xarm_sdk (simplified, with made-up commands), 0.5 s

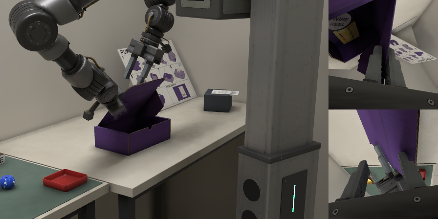R 369 157 232, 14 40 -91, -93 -27 -26, 47. L 387 217 138, 61 -60 -52, 73 17 66, 7. Base. Camera -969 1044 540, 77 -58 -25, -60 -80 0
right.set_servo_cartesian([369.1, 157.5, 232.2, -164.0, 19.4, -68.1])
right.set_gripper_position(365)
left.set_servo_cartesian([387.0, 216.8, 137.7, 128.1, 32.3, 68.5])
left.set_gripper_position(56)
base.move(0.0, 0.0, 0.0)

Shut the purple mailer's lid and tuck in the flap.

right.set_servo_cartesian([355.4, 153.8, 181.3, -163.8, 19.1, -68.1])
right.set_gripper_position(368)
left.set_servo_cartesian([387.4, 217.1, 137.1, 128.2, 32.3, 68.7])
left.set_gripper_position(2)
base.move(0.1, 0.0, 0.0)
